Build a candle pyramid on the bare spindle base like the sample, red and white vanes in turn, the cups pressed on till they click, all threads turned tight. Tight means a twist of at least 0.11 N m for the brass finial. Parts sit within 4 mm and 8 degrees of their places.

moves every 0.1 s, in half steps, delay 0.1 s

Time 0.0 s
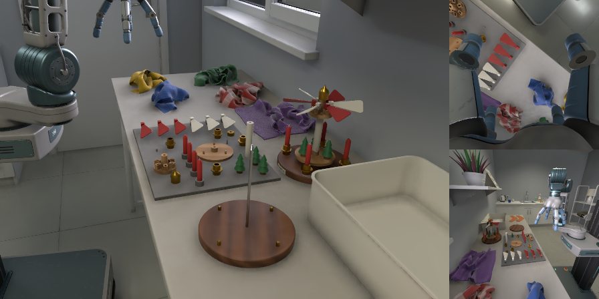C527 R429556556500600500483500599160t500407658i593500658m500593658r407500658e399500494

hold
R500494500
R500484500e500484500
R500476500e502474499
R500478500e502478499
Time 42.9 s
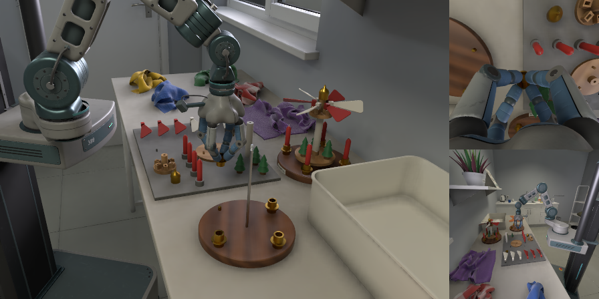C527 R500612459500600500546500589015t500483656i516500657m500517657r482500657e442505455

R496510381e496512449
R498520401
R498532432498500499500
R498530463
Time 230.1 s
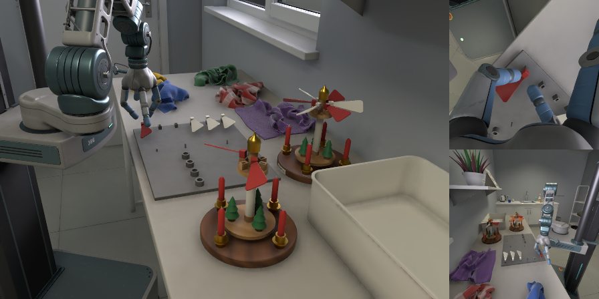C527 R435622552500600500595500531022t500480657i624500639m500520657r376500638e426507500

hold
R499500498
R499502498
R500516500
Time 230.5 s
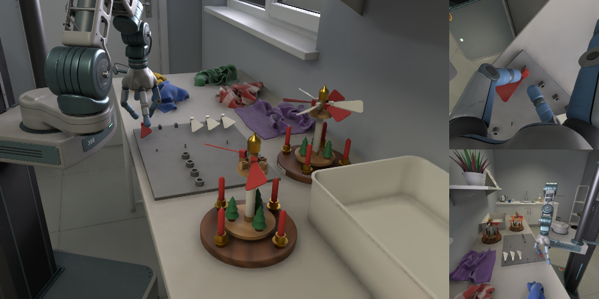C527 R436622552500600500595500530022t500480657i624500639m500520657r376500638e427507500

R500532500
R500534500
R500526500
R500514500
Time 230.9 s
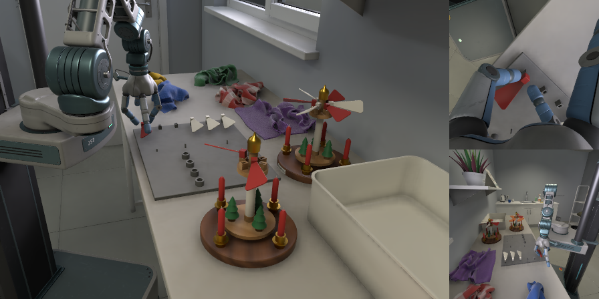C527 R436628552500600500595500530022t500480657i624500639m500520657r376500638e427509503

hold
hold
hold
R500502500t500505500m500496500
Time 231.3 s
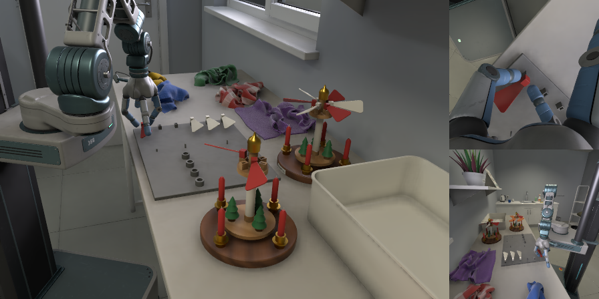C527 R436629552500600500595500530022t500480657i624500639m500520657r376500638e427510504

hold
Rt500505500m500496500
Rt500505500m500496500
Rt500505500m500496500
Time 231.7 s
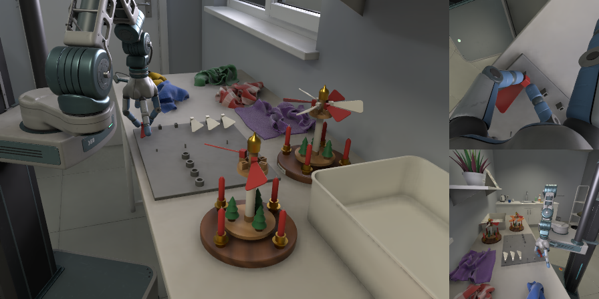C527 R436629552500600500595500530011t500486658i624500639m500516657r376500638e427510504

Rt500503500m500496500
Rt500502499m500498499
Rt500505497i499500501m500493496r501500501
R502498499t500508496i495500504m500489494r505500504
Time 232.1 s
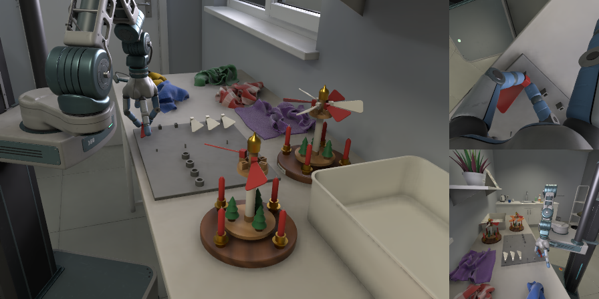C527 R436629552500600500595500530008t500487658i624500639m500515657r376500638e427510504

R502482499t500508495i493500506m500488493r507500506
R505462495500498500500t500509496i493500506m500488494r507500506
R521446471500488500500t500508496i493500505r507500505
R539442446500478500500i493500505r507500505
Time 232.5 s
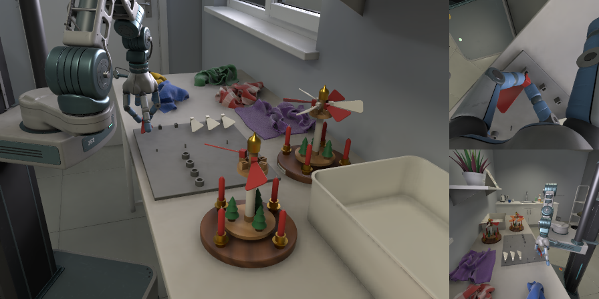C527 R438622550500600500594500534007t500488657i616500645m500514657r384500645e427507498

R555446422501468502500i493500505r507500505
R568452407501462502500i493500505r507500505
R572456401502460501500i493500505r507500505
R572458399502460501500
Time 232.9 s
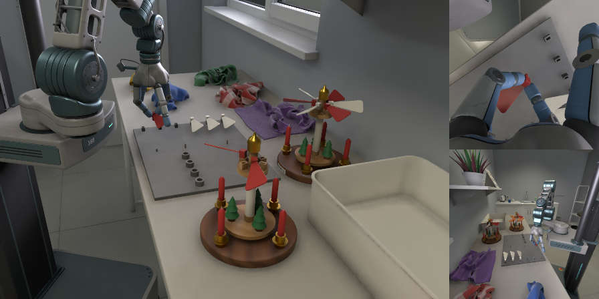C527 R449612534499600502584500554007t500488657i608500650m500514657r392500650e427501484

R572460399500460500500i498500501r502500501
R572462401500458500500i502500499r499500499
R574462401500458500500
R574462399501460502500i500500499r502500501
